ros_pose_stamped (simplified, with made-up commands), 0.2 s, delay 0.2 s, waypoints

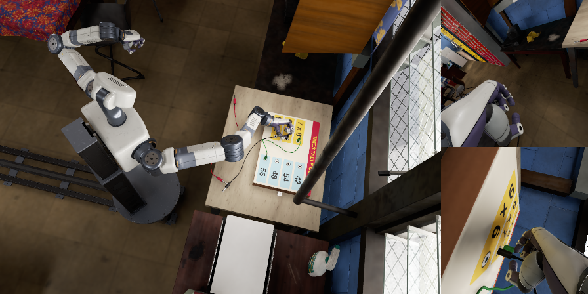R 730 -444 81, -3 -89 -45, 100 -3 0, 7, tips 17 31 106, 18 63 108, 7 44 74, -10 41 65, -22 40 58. L 349 350 292, 0 0 -100, -99 -10 0, 7, tips 17 -31 106, 18 -63 108, 6 -43 74, -10 -41 66, -22 -39 60. Base. Camera -61 -777 1682, 27 29 -92, 78 -63 3
right_pose: {position: {x: 0.7299, y: -0.4444, z: 0.0813}, orientation: {x: 0.611, y: 0.594, z: -0.377, w: 0.363}}
right_gripper: {position: 0.0070}
right_thumb: {thumb_x: 0.0173, thumb_y: 0.0312, thumb_z: 0.1064}
right_index: {index_x: 0.0180, index_y: 0.0627, index_z: 0.1078}
right_middle: {middle_x: 0.0066, middle_y: 0.0437, middle_z: 0.0742}
right_ring: {ring_x: -0.0099, ring_y: 0.0411, ring_z: 0.0648}
right_little: {little_x: -0.0216, little_y: 0.0397, little_z: 0.0585}
left_pose: {position: {x: 0.3489, y: 0.3499, z: 0.2918}, orientation: {x: 0.743, y: -0.669, z: 0.000, w: 0.000}}
left_gripper: {position: 0.0070}
left_thumb: {thumb_x: 0.0172, thumb_y: -0.0313, thumb_z: 0.1061}
left_index: {index_x: 0.0176, index_y: -0.0631, index_z: 0.1083}
left_middle: {middle_x: 0.0061, middle_y: -0.0435, middle_z: 0.0738}
left_ring: {ring_x: -0.0097, ring_y: -0.0405, ring_z: 0.0661}
left_little: {little_x: -0.0216, little_y: -0.0388, little_z: 0.0595}
base: {forward: 0.0000, left: 0.0000, turn_left: 0.000}

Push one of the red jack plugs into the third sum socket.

right_pose: {position: {x: 0.7300, y: -0.4271, z: 0.1002}, orientation: {x: 0.609, y: 0.591, z: -0.380, w: 0.368}}
right_gripper: {position: 0.0069}
right_thumb: {thumb_x: 0.0173, thumb_y: 0.0312, thumb_z: 0.1063}
right_index: {index_x: 0.0179, index_y: 0.0630, index_z: 0.1079}
right_middle: {middle_x: 0.0066, middle_y: 0.0438, middle_z: 0.0743}
right_ring: {ring_x: -0.0099, ring_y: 0.0401, ring_z: 0.0653}
right_little: {little_x: -0.0216, little_y: 0.0387, little_z: 0.0595}
left_pose: {position: {x: 0.3497, y: 0.3495, z: 0.2911}, orientation: {x: 0.741, y: -0.671, z: 0.002, w: 0.001}}
left_gripper: {position: 0.0080}
left_thumb: {thumb_x: 0.0172, thumb_y: -0.0312, thumb_z: 0.1061}
left_index: {index_x: 0.0175, index_y: -0.0626, index_z: 0.1082}
left_middle: {middle_x: 0.0058, middle_y: -0.0438, middle_z: 0.0731}
left_little: {little_x: -0.0214, little_y: -0.0388, little_z: 0.0595}
